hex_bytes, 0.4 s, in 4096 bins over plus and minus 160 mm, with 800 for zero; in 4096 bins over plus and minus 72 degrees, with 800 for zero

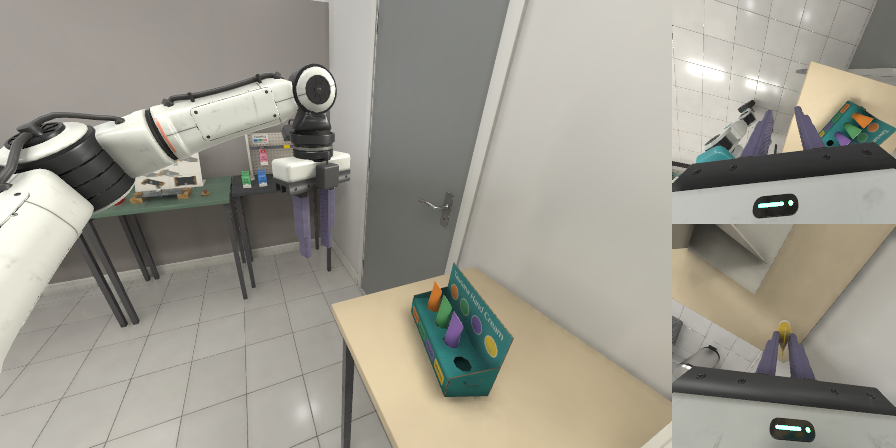R 747 375 -178, 1 100 0, 70 0 72, 18. L -38 238 402, -1 100 1, 73 0 68, 40. Base. Camera 1396, 0 44 90, 100 0 0

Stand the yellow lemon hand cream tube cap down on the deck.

C2992F6A98067FF88EE62800800800800800800AF8800800800
